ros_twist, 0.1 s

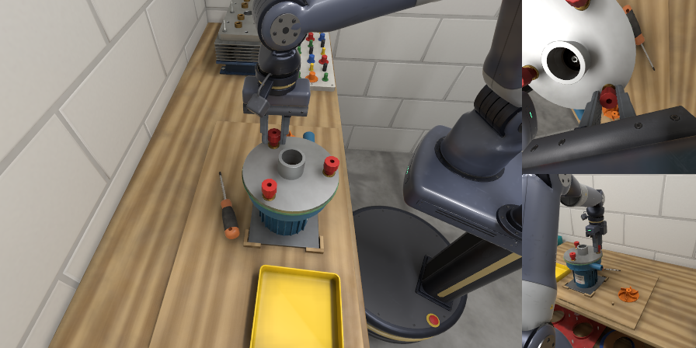R 454 343 213, 0 0 -100, 88 47 0, 25. Base. Camera 262 693 596, 33 -52 -78, -85 -53 0

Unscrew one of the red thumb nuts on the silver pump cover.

twist: {linear: {x: 0.000, y: 0.000, z: 0.000}, angular: {x: -0.01, y: 0.00, z: 2.25}}
gripper: {position: 0.000}
cmd_vel: {linear: {x: 0.000, y: 0.000}, angular: {z: 0.00}}
